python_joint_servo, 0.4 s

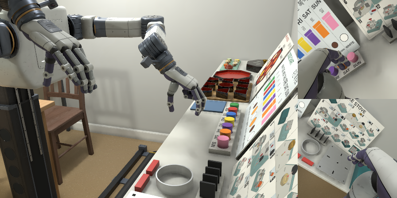R joints 86 80 -59 126 -101 86 -136, 459 -333 301, 0 0 -100, 100 0 0, 96, tips 15 -12 123, 21 106 124, 4 106 125, -13 107 122, -28 104 102. L joints 88 19 -95 90 51 -75 79, 622 4 128, 1 0 -100, -100 0 -1, 70, tips 15 -4 124, 24 -89 125, 7 -89 125, -10 -40 66, -21 -40 59. Torso joints 689. Base. Camera 848 -796 459, -38 87 -33, 92 38 -5
right.servo_j([1.495, 1.399, -1.036, 2.197, -1.767, 1.494, -2.368])
right.gripper.move(0.096)
right.move_thumb(0.015, -0.012, 0.123)
right.move_index(0.021, 0.106, 0.124)
right.move_middle(0.004, 0.106, 0.125)
right.move_ring(-0.013, 0.107, 0.122)
right.move_little(-0.028, 0.104, 0.102)
left.servo_j([1.530, 0.328, -1.655, 1.578, 0.886, -1.301, 1.377])
left.gripper.move(0.070)
left.move_thumb(0.015, -0.004, 0.124)
left.move_index(0.024, -0.089, 0.125)
left.move_middle(0.007, -0.089, 0.125)
left.move_ring(-0.010, -0.040, 0.066)
left.move_little(-0.021, -0.040, 0.059)
torso.move(0.689)
base.move(0.000, 0.000, 0.000)

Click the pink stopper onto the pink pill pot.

right.servo_j([1.494, 1.400, -1.036, 2.199, -1.768, 1.492, -2.367])
left.servo_j([1.534, 0.338, -1.650, 1.616, 0.893, -1.325, 1.392])
left.move_thumb(0.015, -0.004, 0.123)
left.move_little(-0.021, -0.039, 0.060)
